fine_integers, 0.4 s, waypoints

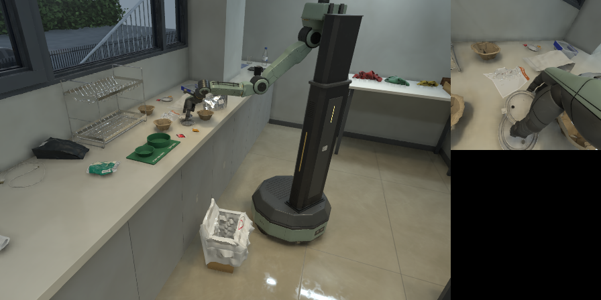R 439 653 851, 8 33 -94, 95 -32 -3, 60, tips 20 -1 149, 19 106 150, 8 52 83, -14 49 74. Base. Camera -1127 1475 1534, 71 -52 -47, -57 -82 4
43918,65345,85149,-23596,-16752,-3790,6036,1963,-51,14931,1913,10553,15015,825,5237,8346,-1370,4920,7413,0,0,0

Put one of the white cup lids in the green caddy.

46861,57545,97334,-23786,-16694,-3696,4546,1952,339,14986,1926,10231,15037,823,5237,8333,-1368,4871,7463,-11,0,-1
